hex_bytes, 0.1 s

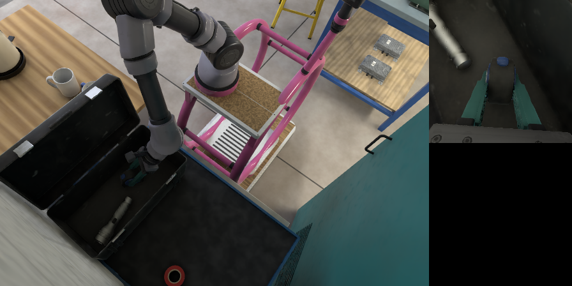R -205 1018 371, -55 81 -22, -37 0 93, 32. Camera 2014, 7 89 45, 100 -8 0

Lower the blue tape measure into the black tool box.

800800800800800800671
